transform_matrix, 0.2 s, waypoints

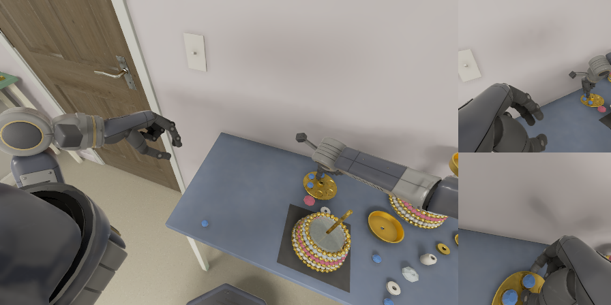R 611 -137 25, 0 0 -100, 86 -51 0, 16, tips 15 25 124, 15 69 126, 7 43 70, -9 40 64, -22 40 56. L 342 263 282, 17 -54 -82, -94 17 -30, 19, tips 15 -30 124, 24 -64 125, 6 -64 125, -10 -40 66, -21 -40 59. Base. Camera 106 29 628, 60 23 -76, 36 -93 0
right matrix: 0.511 0.860 0.000 0.611 0.860 -0.511 0.000 -0.137 0.000 0.000 -1.000 0.025; gripper: 0.016; thumb: 0.015 0.025 0.124; index: 0.015 0.069 0.126; middle: 0.007 0.043 0.070; ring: -0.009 0.040 0.064; little: -0.022 0.040 0.056
left matrix: -0.302 -0.938 0.171 0.342 -0.824 0.166 -0.542 0.263 0.480 -0.304 -0.823 0.282; gripper: 0.019; thumb: 0.015 -0.030 0.124; index: 0.024 -0.064 0.125; middle: 0.006 -0.064 0.125; ring: -0.010 -0.040 0.066; little: -0.021 -0.040 0.059
base: 0.000 0.000 0.000

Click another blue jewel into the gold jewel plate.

right matrix: 0.504 0.864 -0.001 0.610 0.864 -0.504 0.000 -0.135 -0.001 -0.001 -1.000 0.047; middle: 0.007 0.043 0.072; ring: -0.010 0.041 0.065; little: -0.022 0.040 0.057
left matrix: -0.301 -0.938 0.170 0.342 -0.824 0.166 -0.542 0.263 0.480 -0.303 -0.823 0.282; little: -0.021 -0.040 0.058
